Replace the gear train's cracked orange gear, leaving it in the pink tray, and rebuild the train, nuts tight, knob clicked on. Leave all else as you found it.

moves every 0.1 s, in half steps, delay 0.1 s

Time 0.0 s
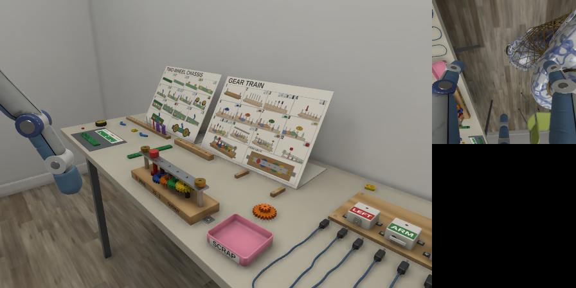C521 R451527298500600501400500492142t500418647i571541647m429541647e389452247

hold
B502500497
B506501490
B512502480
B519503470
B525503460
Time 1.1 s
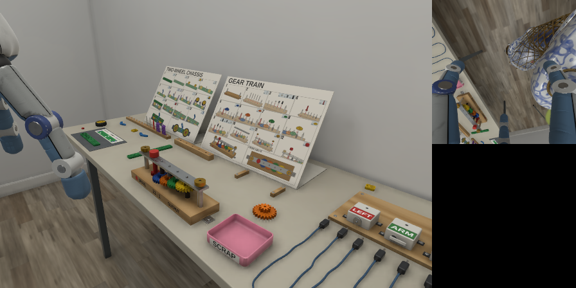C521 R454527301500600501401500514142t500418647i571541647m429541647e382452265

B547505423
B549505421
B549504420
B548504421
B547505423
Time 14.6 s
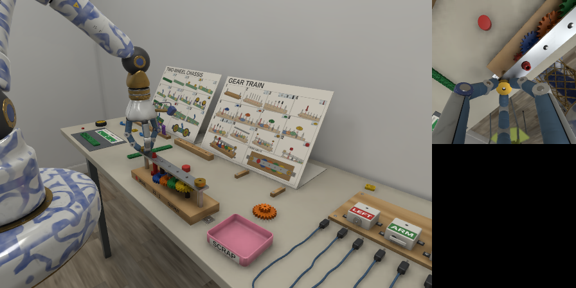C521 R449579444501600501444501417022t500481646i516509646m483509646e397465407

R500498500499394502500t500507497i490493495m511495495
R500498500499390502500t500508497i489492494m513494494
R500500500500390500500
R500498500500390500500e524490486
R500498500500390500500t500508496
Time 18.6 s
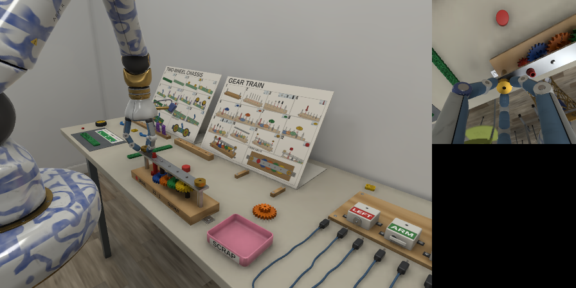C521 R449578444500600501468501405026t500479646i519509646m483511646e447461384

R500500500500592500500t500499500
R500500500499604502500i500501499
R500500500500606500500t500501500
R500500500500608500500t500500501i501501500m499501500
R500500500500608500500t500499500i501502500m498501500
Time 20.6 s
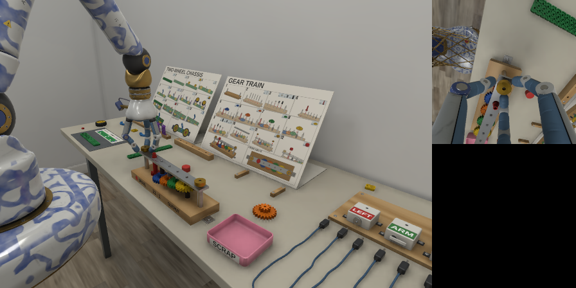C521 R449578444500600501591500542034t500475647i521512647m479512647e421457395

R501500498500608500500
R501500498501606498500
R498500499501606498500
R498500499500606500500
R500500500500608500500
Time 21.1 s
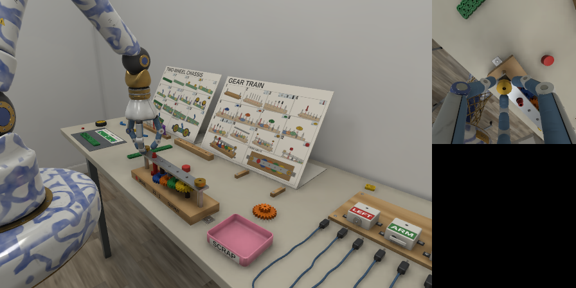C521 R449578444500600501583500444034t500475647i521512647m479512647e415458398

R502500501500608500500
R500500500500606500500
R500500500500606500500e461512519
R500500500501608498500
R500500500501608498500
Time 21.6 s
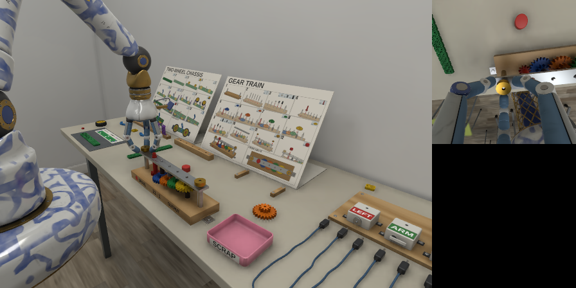C521 R449578444500600501496501400034t500475647i521512647m479512647e407460402

R500500500500600500500
R500500500500562500500
R500500500
hold
hold
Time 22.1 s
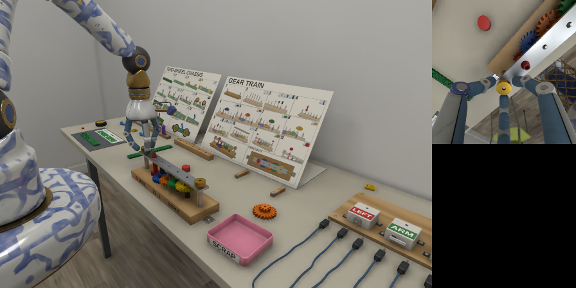C521 R449578444500600501441501419034t500475647i521512647m479512647e400463405

Rt500503500i497499500m503498500
Rt500505500i495497500m505497500
Rt500505500m505497500
Rt500505500i495497500m505497500
Rt500502499i497498498m503498498
Rt500505497i492495495m508495495
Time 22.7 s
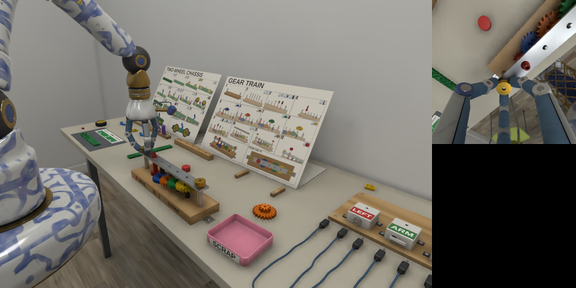C521 R449578444500600501442501419024t500480647i518510647m483510648e400463405

Rt500509495i487493493m513492492
Rt500510495i486493493m514492492
R500498500500492500500m514492493
R500498500500454500500
R500498500500414500500
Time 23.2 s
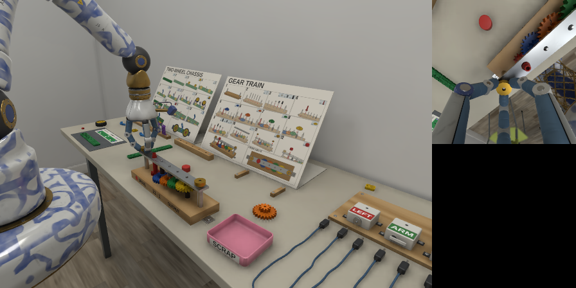C521 R449579444500600501448501415022t500481646i516509646m484509646e401463405

R500498500500394500500t500509496
R500498500500390500500
R498498499500390500500
R498498499500390500500
R498498499498390499500
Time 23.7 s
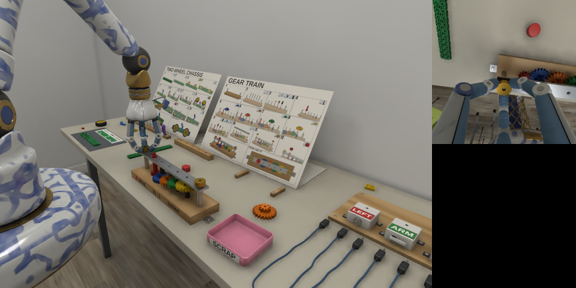C521 R449579444500600501534501406022t500481646i516510646m483509646e409460401

R500498500498390499500
R500498500499390502500
R498498499499390502500
R499500497500390500500
R501498498500392500500
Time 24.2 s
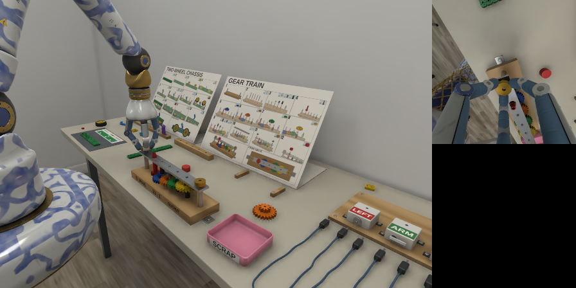C521 R449578444501600500598499482022t500481646i516510646m483509646e416458397

R501498498499392502500
R500500500499390502500e518498492
R500498500500390500500
R500498500500390500500
R501500498500390500500i488492494m515494493
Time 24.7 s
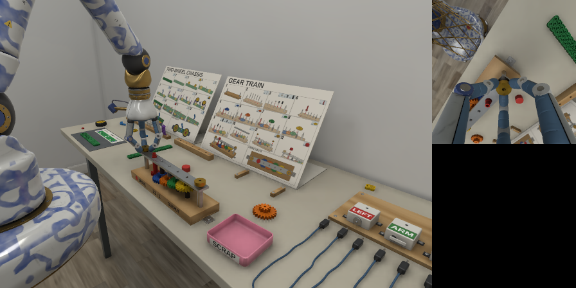C521 R449578444501600501557499582022t500481646i516510646m483509646e422457394

R500498500500390500500
R500498500500390500500
R500500500500390500500
R500498500500390500500
R500498500500390500500
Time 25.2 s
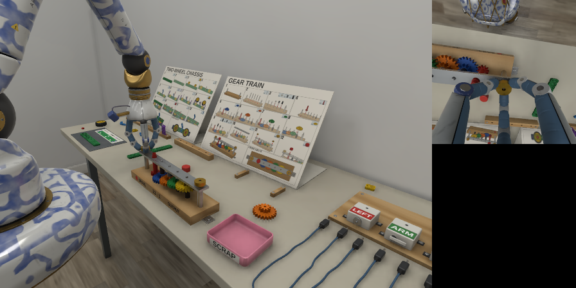C521 R449578444501600501457499590022t500481646i516509646m484509646e429457391

R500500500500390500500
R500500500500390500500
R500498500498390499500
R499498502500390500500
R499498502500390500500
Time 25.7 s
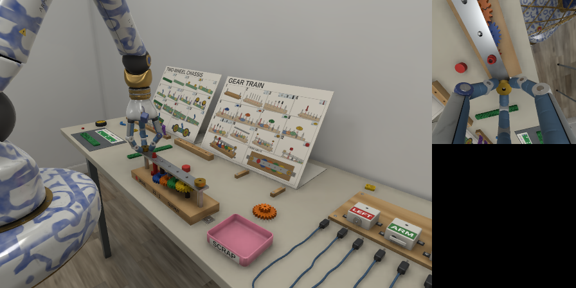C521 R449578444500600500400500508022t500481646i517509646m484509646e436458388

R500498500500390500500i486494493m513493493
R500500500500390500500e522506490
R499498502500390500500
R497498501500390500500
R499498502502398501500
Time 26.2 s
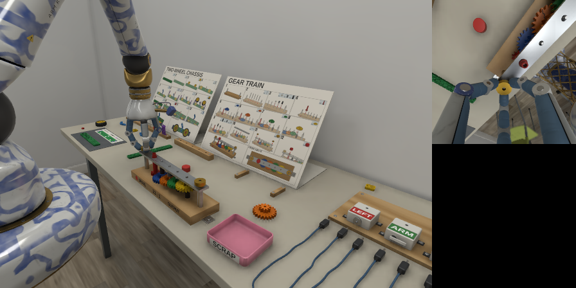C521 R449578444501600500443500418022t500481646i517509646m484509646e443460386

R499498502502438501500
R498498499502478501500
hold
hold
R497498501500504500500t500507497i490495495m511494495
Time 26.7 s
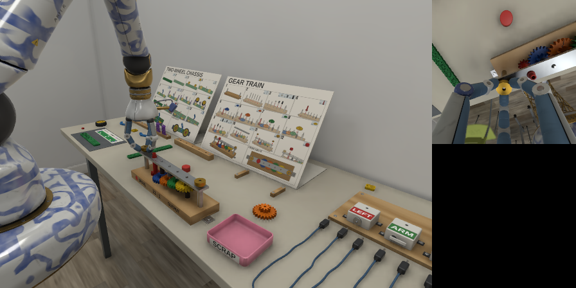C521 R449578444500600501479501402022t500481646i516509646m484509646e448461383

R497496501500506500500t500502499i496498498m504498498
R497496501500518500500t500499500i500501500m499500500
R498496499500536500500t500499500i500501500m499500500
R500496500500568500500t500498500i501501500m498500500
R500498500500596500500t500498500m498501500
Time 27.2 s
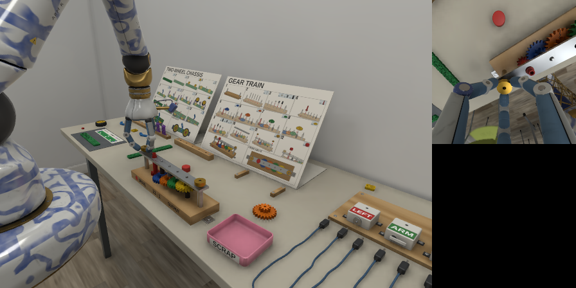C521 R449578444500600501459501409026t500480646i519510647m483510647e446461384

R500500500500606500500t500498500i501501500m497501500
R498500499499608502500t500499500m498501500
R500500500500608500500i501501500m498501500
R501500498498606499500t500499500i501501500
R500500500500606500500
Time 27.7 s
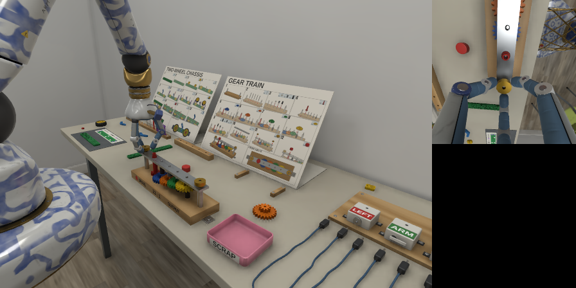C521 R449578444501600501401501485030t500478646i520512647m480512647e439458387

R500500500500608500500
R500500500500608500500t500499501i501500500
R500500500500606500500
R500500500499606502500
R501500498499608502500
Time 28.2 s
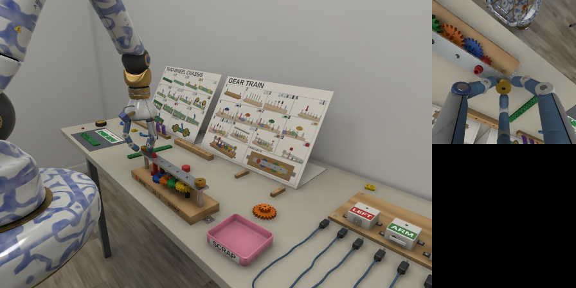C521 R449578444501600501436500577033t500476647i521512647m479512647e432457390

R501500498500608500500
R500500500500606500500
R500498500500608500500
R500500500500608500500
R500500500500608500500
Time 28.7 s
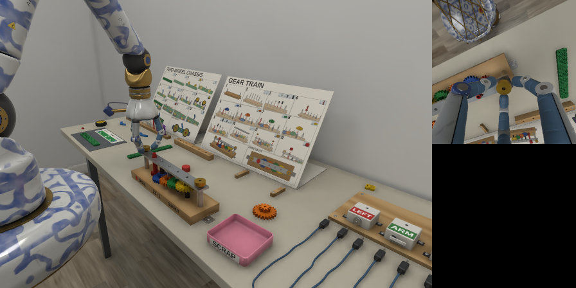C521 R449578444500600501522499598033t500476647i521512647m479512647e426457392

R500500500500606500500
R500500500500606500500
R501500498500608500500
R501500498500608500500
R500500500501606498500
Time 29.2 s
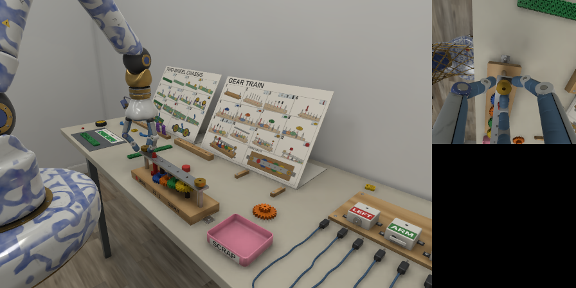C521 R449578444500600501597500522033t500476647i521512647m479512647e420457395

R500500500501606498500
R500500500500608500500e468506516
R500500500500608500500
R500500500500606500500
R499500497500606500500
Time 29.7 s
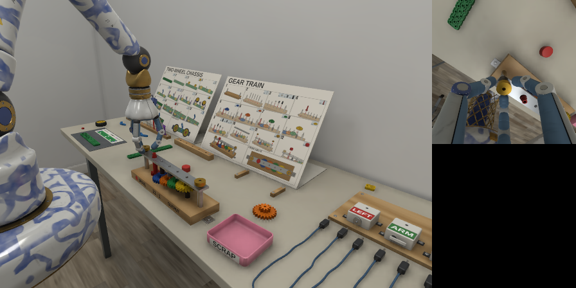C521 R449578444500600501570500429033t500476647i521512647m479512647e412458399

R500500500500606500500
R500500500501608498500
R500500500501608498500
R500498500500608500500
R500500500500600500500
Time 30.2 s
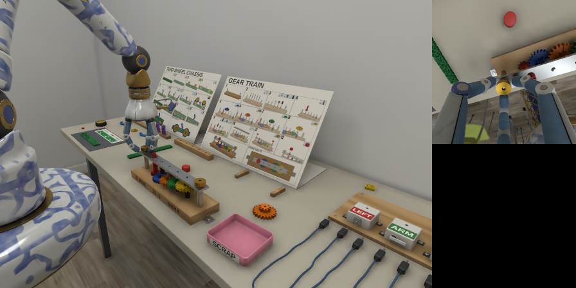C521 R449578444500600501476501403033t500476647i521512647m479512647e405461402

R500500500500560500500
R500500500500520500500
hold
hold
Rt500504500i497498500m503498500
R500500500500500500500t500506500i495497500m505497500
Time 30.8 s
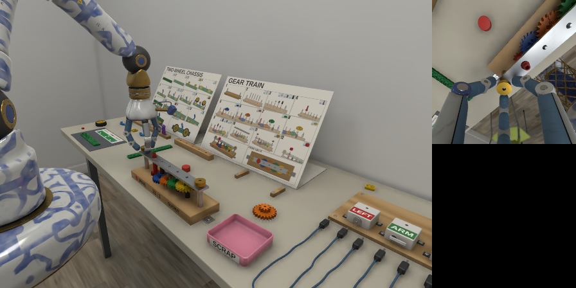C521 R449578444500600501442501419033t500476647i521512647m479512647e401463405

Rt500506500i495497500
Rt500505500i495497500
Rt500504498i495498497m505497497
Rt500506496i492495495m509495495
R498500499500492500500t500508495i490494494m511494494
